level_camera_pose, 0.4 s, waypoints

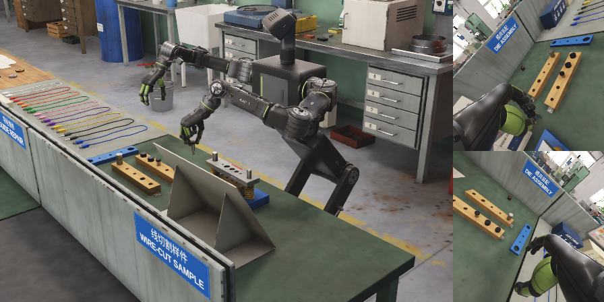R -330 728 2205, 1 100 -1, -78 0 -63, 68, tips 15 5 124, 24 88 126, 6 88 125, -10 41 66, -21 40 59. L -144 758 1805, 0 100 0, 99 0 15, 11, tips 15 -32 124, 24 -58 125, 6 -58 125, -10 -43 56, -22 -41 51. Base. Camera 939, -1 41 91, 100 3 0
R417682801501600499422500437068t500500500i500500500m500500500r500500500l500500500 L464689701500600500599500515011t500500500i500500500m500500500r500500500l500500500 B500500500

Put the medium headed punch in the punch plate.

R417682801501600499422500437069m500501500l500500499 L494684682500600500599500515000t501489497i499506498m500505498
